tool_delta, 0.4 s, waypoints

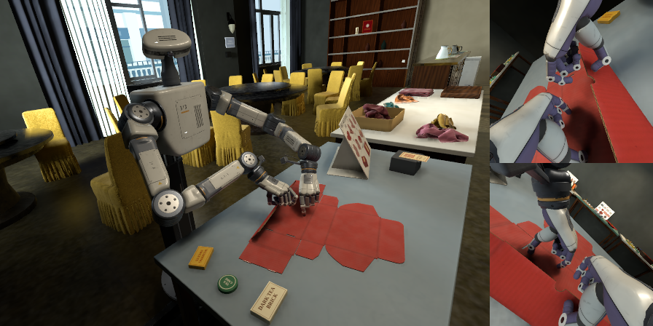R 103 545 805, 15 99 -6, 90 -16 -41, 25, tips 16 20 105, 16 76 108, 6 43 74, -10 40 66, -21 39 59. L 194 580 842, 1 100 -1, 24 1 97, 49, tips 15 -2 124, 15 -87 125, 6 -44 73, -9 -41 64, -21 -39 58. Base. Camera 597, -3 40 92, 100 8 0

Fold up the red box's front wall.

R498513518496500500503t499498501i500500500m500500500r500500500l500500500 L502505524499502500498t501497501i500498500m500500500r500500498l500500500 B501500500
